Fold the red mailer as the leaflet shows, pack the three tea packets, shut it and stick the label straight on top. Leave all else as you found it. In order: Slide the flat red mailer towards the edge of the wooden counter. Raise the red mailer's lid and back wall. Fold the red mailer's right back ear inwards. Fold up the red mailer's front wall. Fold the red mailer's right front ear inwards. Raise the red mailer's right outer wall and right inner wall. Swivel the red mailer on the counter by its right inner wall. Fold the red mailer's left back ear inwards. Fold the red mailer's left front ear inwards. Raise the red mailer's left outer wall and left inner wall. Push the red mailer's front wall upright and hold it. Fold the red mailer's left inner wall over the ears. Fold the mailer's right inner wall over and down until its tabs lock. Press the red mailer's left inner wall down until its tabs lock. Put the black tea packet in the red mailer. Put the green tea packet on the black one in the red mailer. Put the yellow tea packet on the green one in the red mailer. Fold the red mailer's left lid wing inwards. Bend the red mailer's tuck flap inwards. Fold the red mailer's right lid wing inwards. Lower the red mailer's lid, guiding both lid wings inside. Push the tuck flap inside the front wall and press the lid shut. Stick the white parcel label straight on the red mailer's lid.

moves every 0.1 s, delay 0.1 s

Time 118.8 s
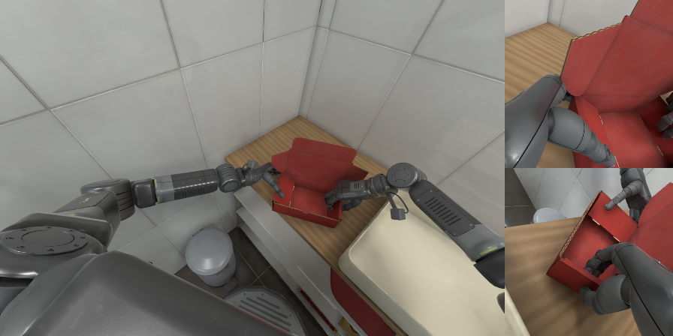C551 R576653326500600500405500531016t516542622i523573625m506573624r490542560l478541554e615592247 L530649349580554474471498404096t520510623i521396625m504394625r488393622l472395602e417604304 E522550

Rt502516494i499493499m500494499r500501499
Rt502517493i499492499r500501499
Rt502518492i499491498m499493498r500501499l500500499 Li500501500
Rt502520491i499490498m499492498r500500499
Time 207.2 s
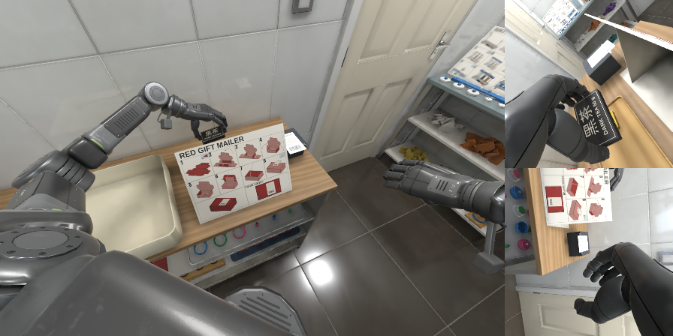C551 R594604314522579557413491548035t515522625i521572625m504572625r488572622l472574609e635571205 L465618384519597515406523473080t515500624i521405626m504404625r487404622l473408608e400584305 E522550

L513448485513499492500
L510462488510500494500
L505482494504500497500
L501496499
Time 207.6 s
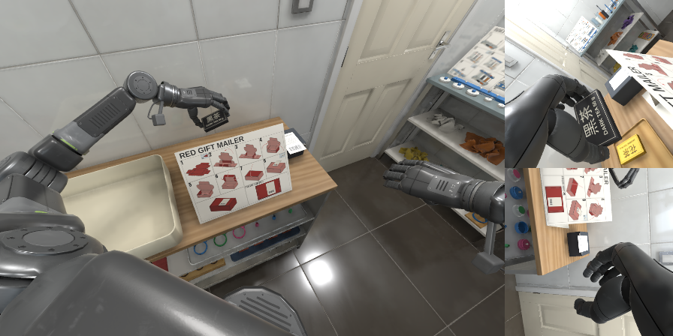C551 R594604314522579557413491548035t515522625i521572625m504572625r488572622l472574609e635571206 L470600380528591530409535477080t515500624i521405626m504404625r487404622l473408608e392579300 E522550

hold
hold
hold
B499501501
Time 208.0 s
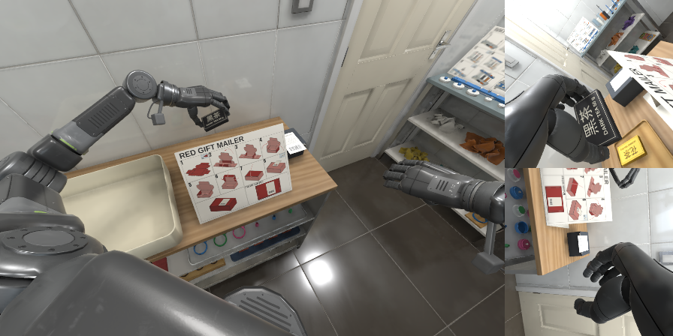C551 R594604313522579557413491548035t515522625i521572625m504572625r488572622l472574609e635571205 L470600380528591530410536476080t515500624i521405626m504404625r487404622l473408608e392579299 E522550

B495507508
B488518521
B479530535
B472540546
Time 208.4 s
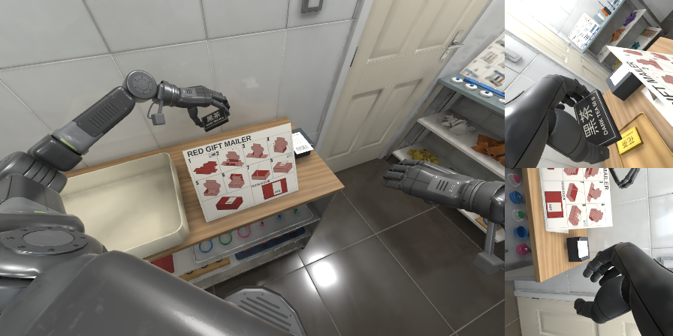C551 R593605313521580556413490548035t515522625i521572625m504572625r488572622l472574609e634571203 L469600380527591530409535477080t515500624i521405626m504404625r487404622l473408608e392579301 E522550

B467545552
B465548555
B466546553
B471541547
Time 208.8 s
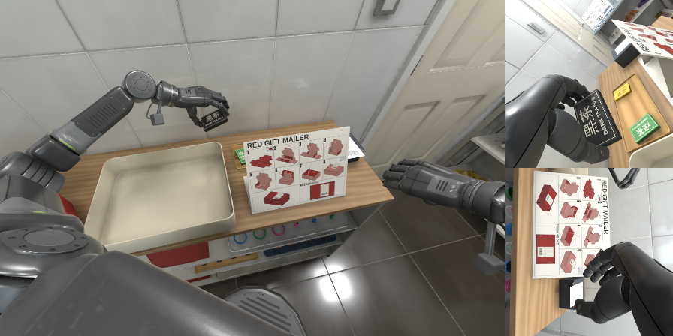C551 R594604313522579557412491547035t515522625i521572625m504572625r488572622l472574609e639571203 L470600379528591530410536476080t515500624i521405626m504404625r487404622l473408608e397578301 E522550

B476533539
B483523528
B492511514
B497507507
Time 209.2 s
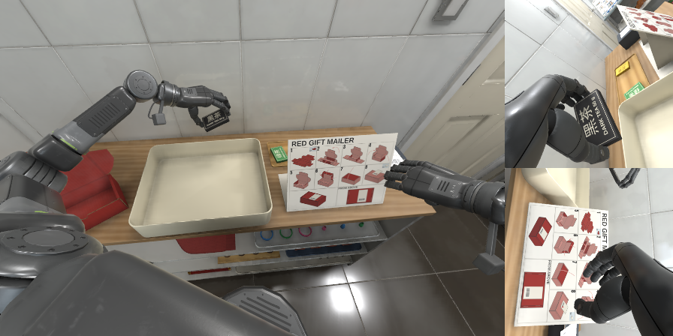C551 R595604313523579557413491548035t515522625i521572625m504572625r488572622l472574609e638571205 L471600380529591530410536477080t515500624i521405626m504404625r487404622l473408608e395579301 E522550

B496514513
B492527527
B488539539
Lt501486501i499508501r501503500 B484548547
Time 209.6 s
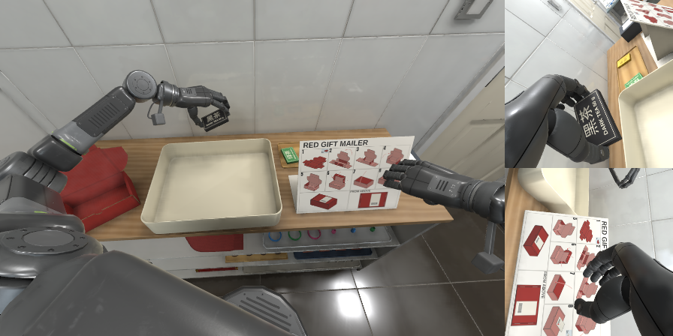C551 R593605314521580557413490547035t515522625i521572625m504572625r488572622l472574609e632571206 L468600380527591530409535476080t515500624i521405626m504404625r487404622l473408608e388579299 E522550

B481554551
B481554552
B483550549
B485543544
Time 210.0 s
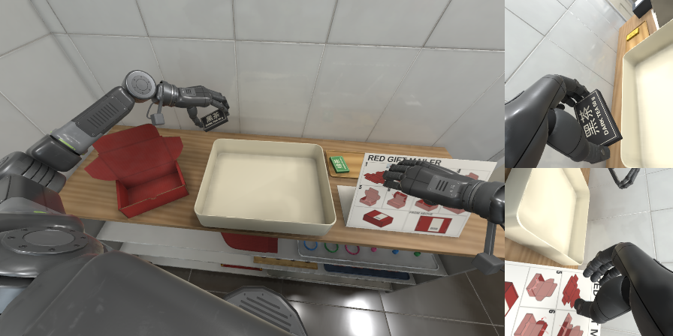C551 R595604313523579556413491548035t515522625i521572625m504572625r488572622l472574609e637571205 L470600380529591530410536477080t516500624i520405626m504404625r488405621l473408608e393579299 E522550

B489533534
B493522522
B497509509
hold
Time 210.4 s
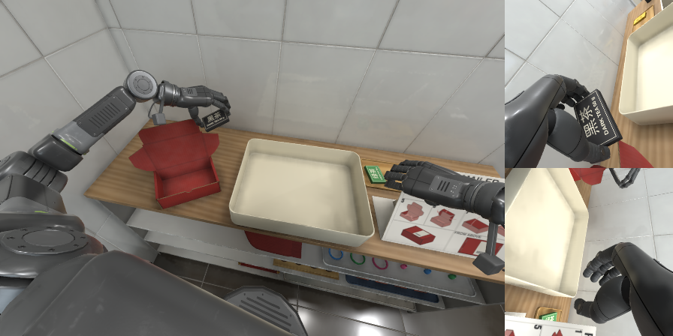C551 R596604313523579556413491548035t515522625i521572625m504572625r488572622l472574609e638571204 L471600379529591530410536477080t516500624i520405626m504404625r488405621l473408608e395579300 E522550

Lt499485500
hold
hold
hold
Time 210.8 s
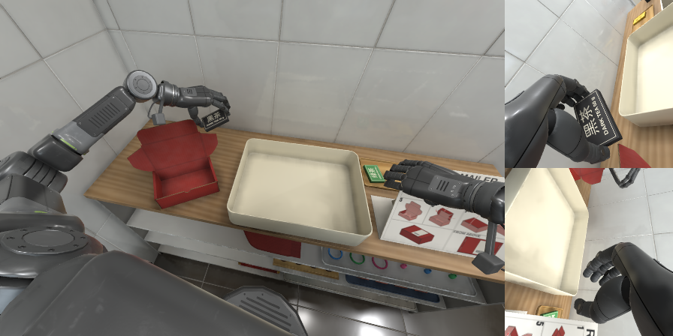C551 R594604314522580557413490548035t515522625i521572625m504572625r488572622l472574609e634571205 L470600380528591530409535477080t515500624i520405626m504404625r488405621l473408608e391579300 E522550

hold
hold
hold
hold
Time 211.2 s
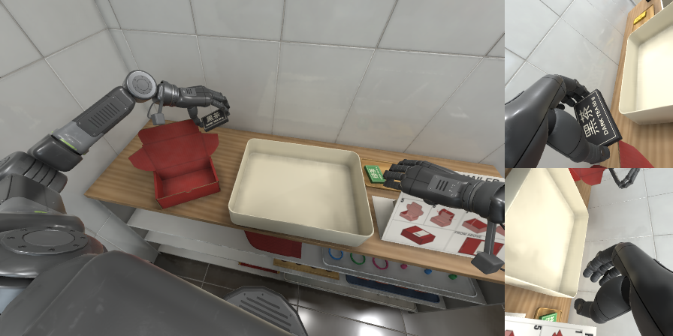C551 R594604314522579557413491548035t515522625i521572625m504572625r488572622l472574609e636571206 L470600380528591530410536477080t515500624i520405626m504404625r488405621l473408608e392579299 E522550

hold
L500513479496498503500
L499526460493497505500
L494533455491497507500
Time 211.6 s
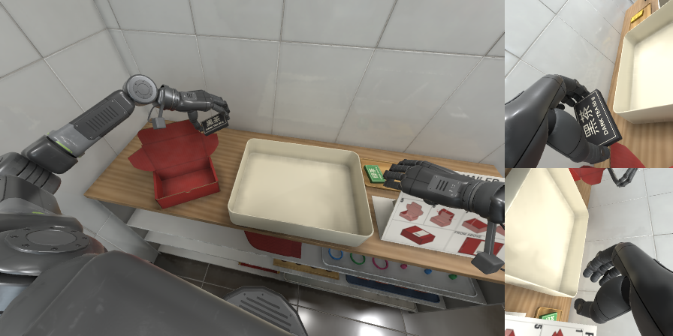C551 R594604313522580556413491548035t515522625i521572625m504572625r488572622l472574609e635571205 L470604374525593527409532474080t515500624i520405626m504404625r488405621l473408608e390578298 E522550

L487533461491498507500
L479533469491498507500
L472534476491499508500
L465535482491499508500
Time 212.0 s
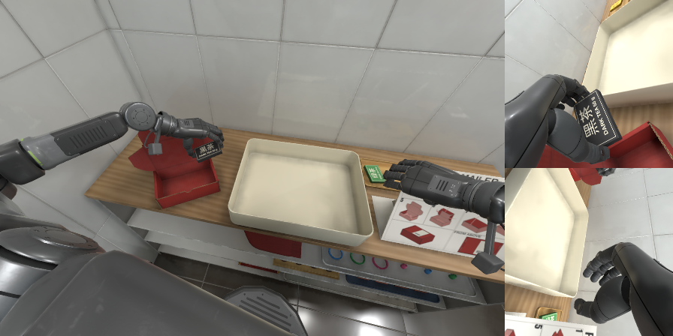C551 R594604314522579557413490548035t515522625i521572625m504572625r488572622l472574609e635571206 L461621358513598514407517467080t515500624i520405626m504404625r488405621l473408608e381566289 E522550

L461535486491499508500
L458535489491499508500
L459533490491500508500
L474520494t498486501
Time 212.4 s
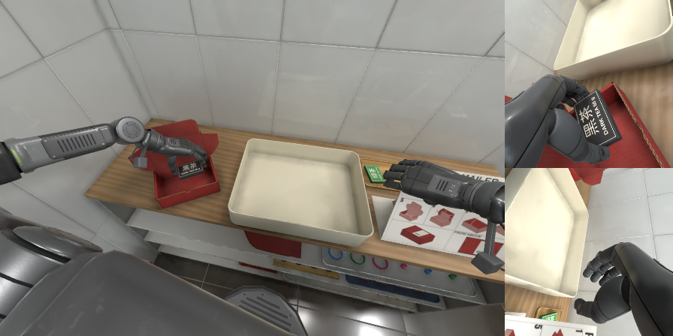C551 R594604314522579557413491548035t515522625i521572625m504572625r488572622l472574609e636571206 L443636352502600501406502465080t515500624i520405626m504404625r488405621l473408608e379560286 E522550

L490506498498500502500
hold
hold
hold
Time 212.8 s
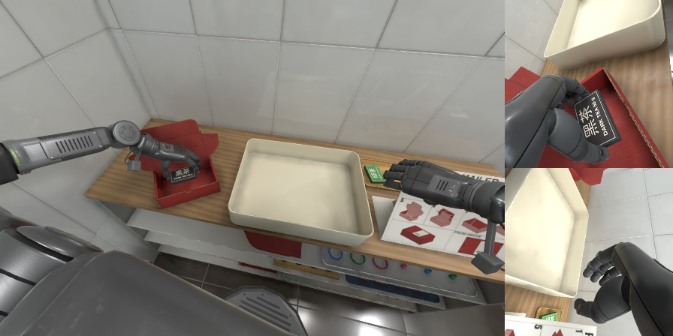C551 R594604314522579557413491548035t515522625i521572625m504572625r488572622l472574609e636571206 L441638351500600500406500465081t514500624i520405626m504404625r488404621l473408608e379560286 E522550

L501499500t501485500i500507500
hold
L502500500
hold
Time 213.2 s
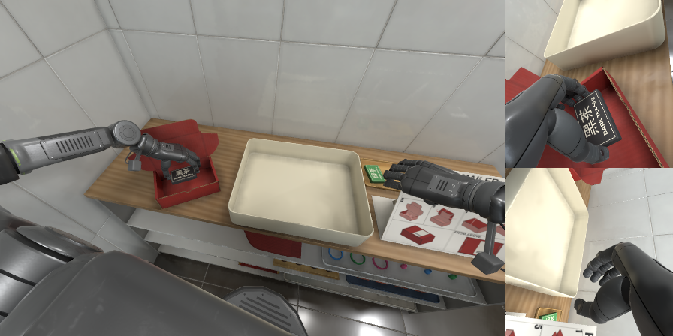C551 R594604314522579557413491548035t515522625i521572625m504572625r488572622l472574609e636571206 L441638352500600500406500465080t515500624i521405625m504404625r488404621l473408608e379560286 E522550

L501499500
hold
hold
L499516502
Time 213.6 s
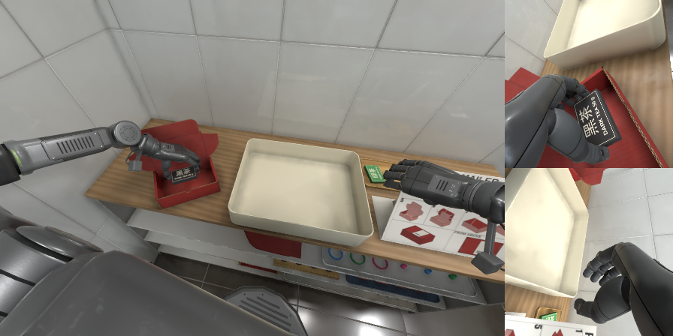C551 R594604314522579557413491548035t515522625i521572625m504572625r488572622l472574609e636571206 L441638352500600500406500465080t515500624i521405625m504404625r488404621l473408608e379561286 E522550

L498534505
L498541505
L498537505
L499529502
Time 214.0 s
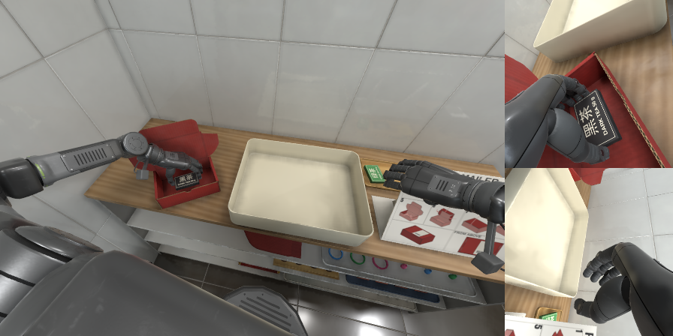C551 R594604314522579557413491548035t515522625i521572625m504572625r488572622l472574609e636571206 L440653354500600499406500465080t515500624i521405625m504404625r488404621l473408608e382575286 E522550

L500519501e505512502
L500509500
hold
hold
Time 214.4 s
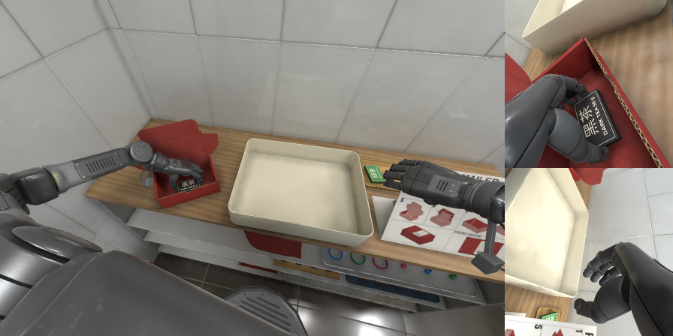C551 R594604314522579557413491548035t515522625i521572625m504572625r488572622l472574609e636571206 L440659354500600499406500465080t515500624i521405625m504404625r488404621l473408608e383578287 E522550

hold
hold
Lt501489501i500506501m500503500
Lt500496500i500502500m500501500r500501500
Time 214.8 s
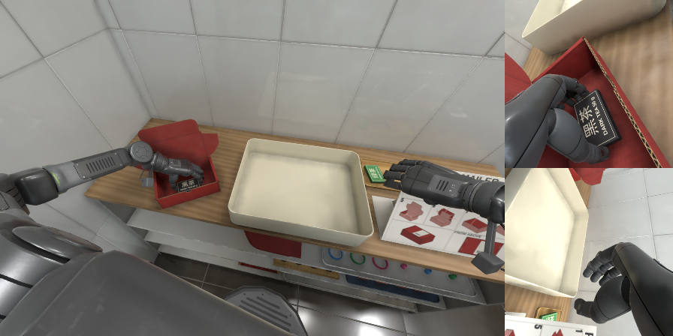C551 R594604314522579557413491548035t515522625i521572625m504572625r488572622l472574609e636571206 L440659354500600500406500465080t515500624i521405625m504404625r488404621l473408608e383578287 E522550

Lt500501500i500499500m500499500r500499500
Lt499501500i500499500m500498500r500498500l500498500
Lt500502500i500498500m500498500r500497500l501500500
Lt500502500i500498500m500497500r500497500l500498500
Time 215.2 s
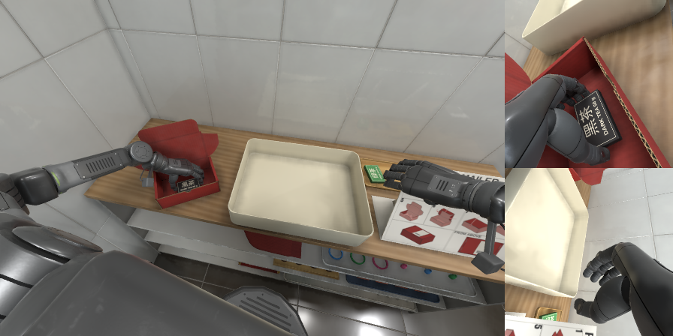C551 R594604314522579557413491548035t515522625i521572625m504572625r488572622l472574609e636571206 L440659354500600500406500465084t515502624i521403625m504403625r488403621l473407608e383578287 E522550

Lt500506500i500495500m500495500r500495500l500494498
Lt500508500i500496501m500493500r500494500l499489495
Lt500506500i500498501m500496500r500496500
Lt500502500i500499500m500499500l499494497
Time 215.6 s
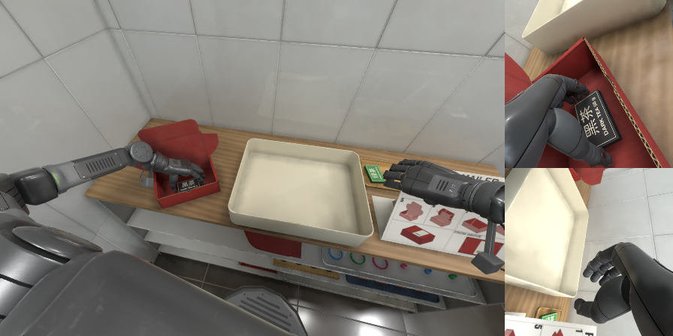C551 R594604314522579557413491548035t515522625i521572625m504572625r488572622l472574609e636571206 L440659354500600500406500465096t515510624i521398625m504396625r487396621l472399604e383578287 E522550

hold
hold
L501497500
L501486499
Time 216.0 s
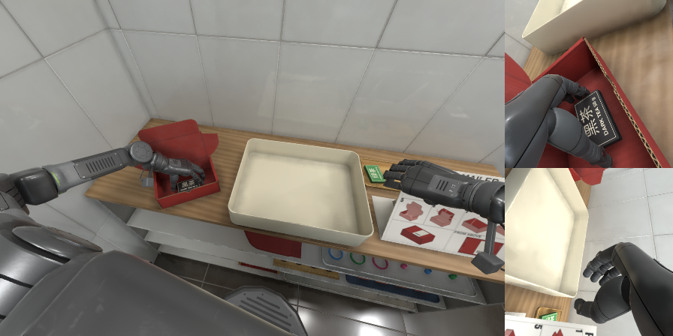C551 R594604314522579557413491548035t515522625i521572625m504572625r488572622l472574609e636571206 L440658354500600500406500465096t515510624i521400626m504396625r487396621l472397603e383578287 E522550

L501474498
L501468498
L502466497
L503464493501500500500
